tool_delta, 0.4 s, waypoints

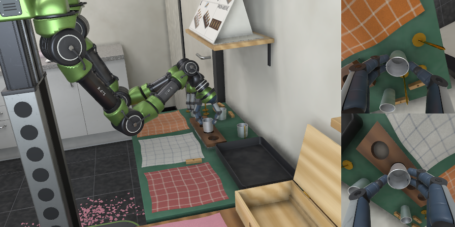R 102 612 1418, 0 100 0, -90 1 43, 38, tips 0 -28 145, 12 28 147, -12 27 147. L 57 649 1695, 0 100 0, 39 0 92, 39, tips 0 28 145, 12 -27 147, -12 -28 147. Base. Camera 695, -4 37 93, 100 10 0

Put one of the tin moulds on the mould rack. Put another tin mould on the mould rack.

R501500507500500500485t500508498i500493499m500494498 L500500500500500500486t500493498i500506499m500507499 B500500500
